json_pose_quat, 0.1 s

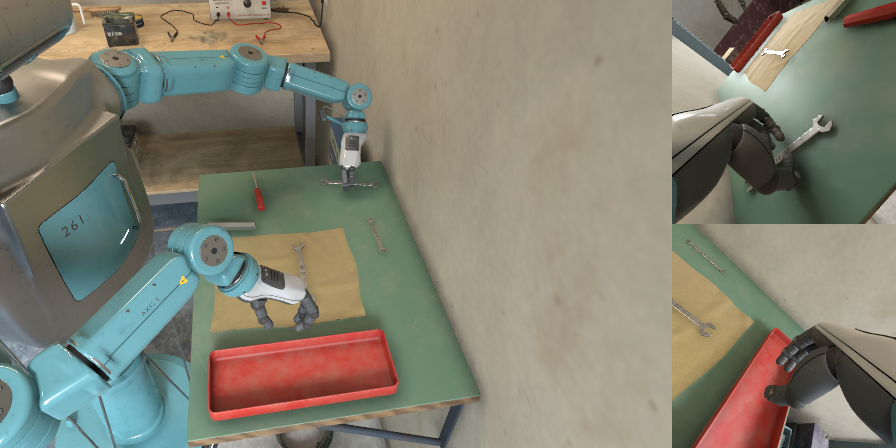R 521 -60 123, 0 0 -100, 91 42 0, 33, tips 15 23 124, 21 71 125, 4 71 125. L 483 485 0, 0 0 -100, -26 97 0, 13, tips 17 -27 107, 18 -67 108, 6 -43 74. Base. Camera 724 -516 788, -19 72 -67, 96 28 3
{"right": {"position": [0.521, -0.060, 0.123], "rotation": [0.001, 0.539, 0.842, -0.002], "gripper": 0.033, "thumb": [0.015, 0.023, 0.124], "index": [0.021, 0.071, 0.125], "middle": [0.004, 0.071, 0.125]}, "left": {"position": [0.483, 0.485, 0.000], "rotation": [0.001, 0.130, -0.992, 0.002], "gripper": 0.013, "thumb": [0.017, -0.027, 0.107], "index": [0.018, -0.067, 0.108], "middle": [0.006, -0.043, 0.074]}, "base": [0.000, 0.000, 0.000]}

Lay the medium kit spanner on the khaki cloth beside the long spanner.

{"right": {"thumb": [0.015, 0.023, 0.125]}, "left": {"position": [0.483, 0.485, -0.005], "rotation": [0.000, 0.130, -0.992, 0.001], "middle": [0.006, -0.043, 0.073]}}
